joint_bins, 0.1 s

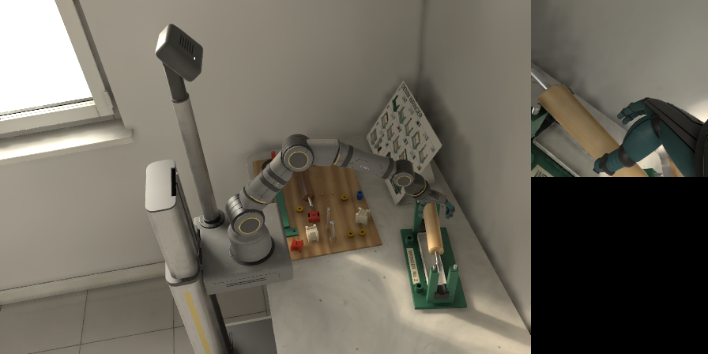R joints -9 37 -21 79 13 29 0, 640 -54 968, 0 0 -100, 97 -23 0, 68, tips 13 -1 105, 18 79 105, 3 79 105. Torso joints 541. Base. Camera 102 -1190 2283, 2 74 -67, 98 -14 -12

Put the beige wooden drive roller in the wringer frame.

128 128 128 128 128 127 128 214 128 128 128 128 128 128 128 128 128 128 128 128 128
